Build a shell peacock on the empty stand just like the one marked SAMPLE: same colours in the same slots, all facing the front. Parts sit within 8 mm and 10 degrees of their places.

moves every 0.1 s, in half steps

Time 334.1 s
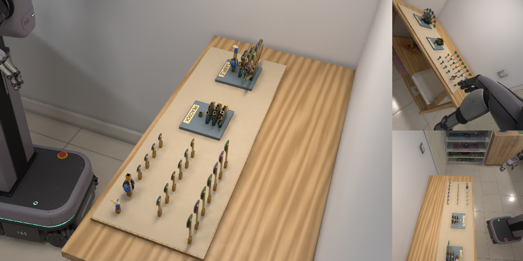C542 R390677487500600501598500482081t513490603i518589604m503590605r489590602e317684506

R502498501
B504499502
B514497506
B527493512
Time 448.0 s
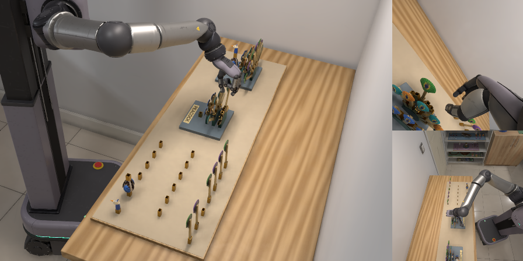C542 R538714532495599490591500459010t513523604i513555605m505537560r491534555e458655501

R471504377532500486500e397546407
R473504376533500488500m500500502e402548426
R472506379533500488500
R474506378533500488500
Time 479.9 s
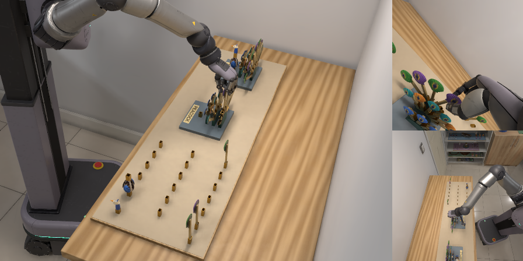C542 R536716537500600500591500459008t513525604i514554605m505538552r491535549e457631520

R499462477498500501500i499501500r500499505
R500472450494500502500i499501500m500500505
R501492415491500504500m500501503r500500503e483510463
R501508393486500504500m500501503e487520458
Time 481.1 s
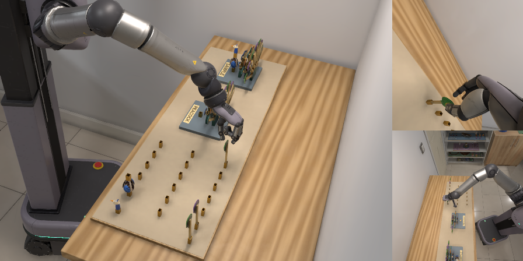C542 R537726491492598481592499460010t513524604i513555605m506538561r491534555e456642506

R497530495
R498512501500500500500
hold
hold
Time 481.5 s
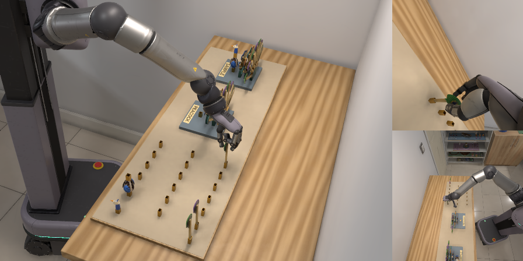C542 R537730490492598481592499460009t513524604i513555605m506537562r491534555e457643506

hold
Rt500505500i500495500
hold
Ri500495500
R498498501t500504500i501494500
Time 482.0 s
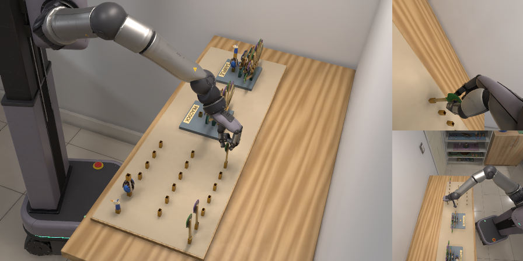C542 R537730490492598481592499460003t513528604i513551606m506537562r491534555e457643506

Rt500504500i501494500
Rt500501499i500498499
Rt501505498i501494497
Rt501510496i502491496m500500497r500500498
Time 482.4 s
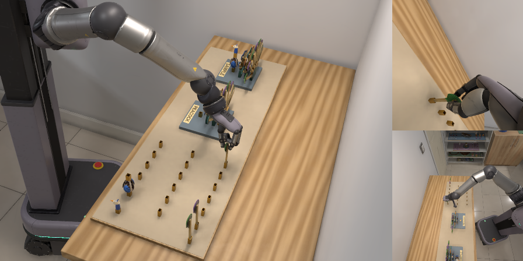C542 R537730490492598481592499460001t513528604i513548605m506537562r491534555e457643506

Rt501512496i502489496
Rr500500497
R499488503m500500497
R499474503r500500498
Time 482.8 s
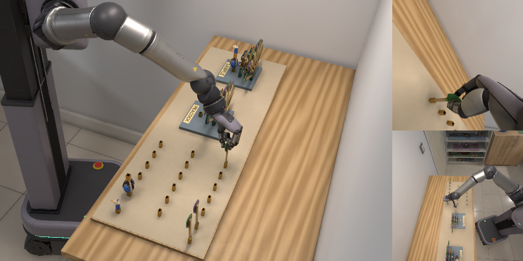C542 R537730490492598481592500460000t513529604i514548605m506537559r491534552e457643506

R498454508502500499500m500500497r500500498
R495438518505500497500
R491430540513500494500m500500498r500500498e461472485
R486432569525500491500
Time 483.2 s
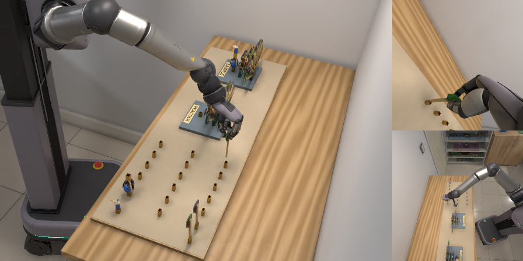C542 R536720493494599484591499460000t513529604i514548605m506537556r491534550e452639505

R481440594533500488500m500500498r500501498
R480448607537500487500
R480460607534500487500
R482470599531500489500t502511497m500501499r500501499e476488492
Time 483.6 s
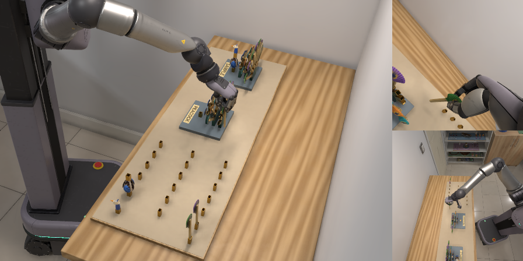C542 R534711512502600505591500460000t513529604i514548605m506537554r491535548e445634503

R487484581523500492500
R492502556516500494500
R496512534
hold
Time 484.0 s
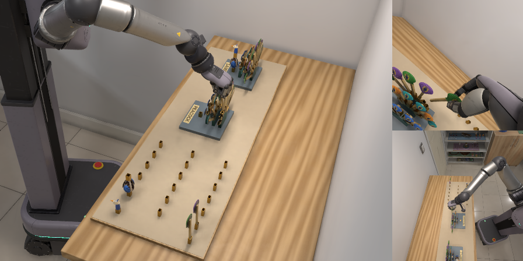C542 R532710523506599516591501459001t513530604i514548605m506538553r491535548e444633504

hold
hold
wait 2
Rr500499502
hold
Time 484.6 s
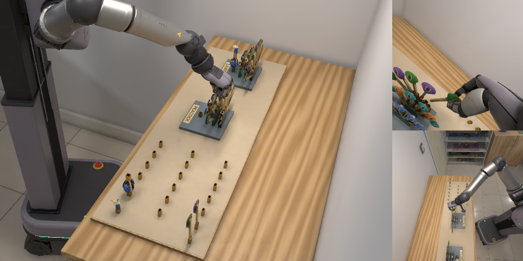C542 R532710524506598516591501460001t513530604i514548605m506538553r491535548e444633504

hold
Rr500499501
hold
Rr500499501
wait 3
R497504507
R494510509
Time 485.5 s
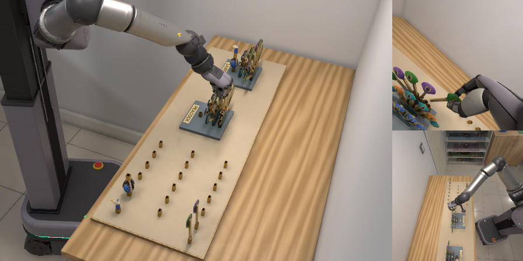C542 R532711524506598516591501460001t513530604i514548605m506538553r491533550e444633504

R495514511
R498516508
R501516509
R501518509
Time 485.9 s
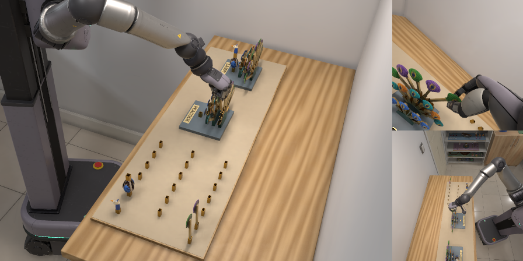C542 R532714525506598516591501459001t513530604i514548605m506538553r491533550e446633505

R502518511
R502520511
R502520511
R504518509
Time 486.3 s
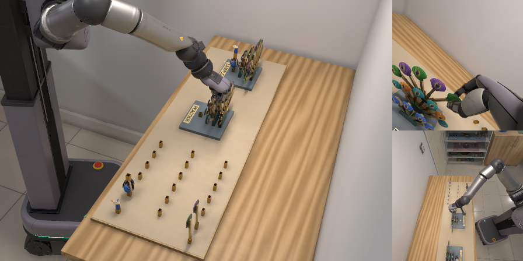C542 R532717527506598516591501460001t513530604i514548605m506538553r491533550e448634506

hold
hold
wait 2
R499500503t501505498i501495498r500499500
Rt499500500i500499500r500500501
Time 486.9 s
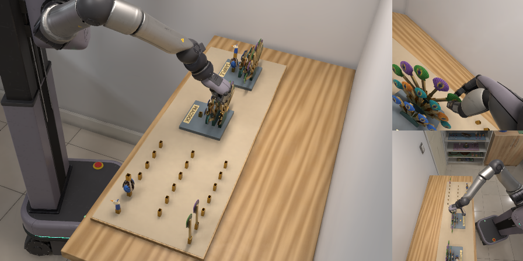C542 R533719528506598516591501460001t513530604i514548605m506538553r491533550e450634507

Rt500498500i500501500r500501500
Rt500497500i499503500r500501500
R498498501t501497500i500504500
R498494501t500496500i499505500m500500502r500500501
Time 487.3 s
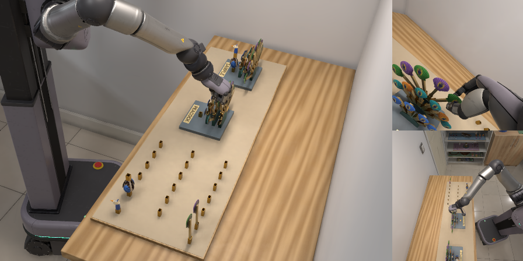C542 R533719528506598516591501459004t513527604i513550605m506538553r491534551e450634507

R496480498m500501503r500500503
R493468490m500500504r500500504
R491464468497500502500i500501500m499499506
R486470442492500503500i500501500m500498504r500500502e464502471
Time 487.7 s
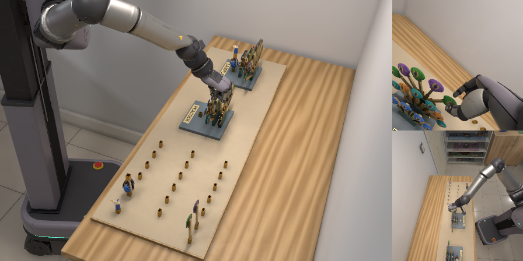C542 R532715525506599516591501460010t513524604i513555605m506538558r491534554e447633506

R484482415486500504500m500499503
R480492395481500508500m500500503
R478500385478500510500m500500502
R477504383475500509500e474514472
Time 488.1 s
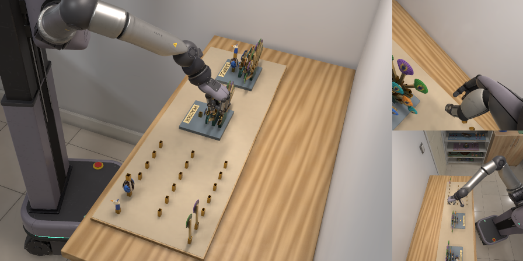C542 R528713507502600506591501460010t513523604i513556606m505536562r491534555e440634500

R476506381475500509500m500500501e477518472
R478508380475500509500e482518476
R478510380475500509500e488518482
R479514382475500509500e492518484
